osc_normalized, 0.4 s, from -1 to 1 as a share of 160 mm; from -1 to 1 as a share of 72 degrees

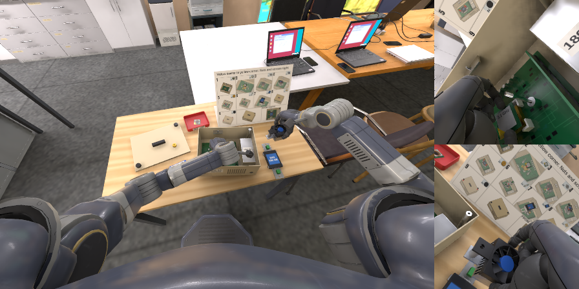R 487 -291 172, 0 0 -100, 97 25 0, 33, tips 16 14 125, 16 79 125, 6 46 63, -10 43 56, -22 42 50. L 459 -18 31, 0 22 -97, -100 1 0, 20, tips 17 -22 107, 17 -70 107, 6 -45 64, -10 -42 57, -22 -41 52. Base. Head -2 57. Camera 103 -4 673, 54 -2 -84, -3 -100 0

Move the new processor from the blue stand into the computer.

[0.000, 0.000, 0.000, 0.000, 0.000, 0.000, 0.63, 0.000, 0.000, 0.000, 0.000, 0.000, 0.000, 0.000, 0.000, 0.000, 0.000, 0.000, 0.000, 0.000, 0.000, 0.000, 0.003, -0.003, -0.064, 0.000, 0.000, 0.000, 0.90, 0.000, 0.000, 0.000, 0.000, 0.000, 0.000, 0.000, 0.000, 0.000, 0.000, 0.000, 0.000, 0.000, 0.000, 0.000, 0.000, 0.000, 0.000, 0.000, 0.000]
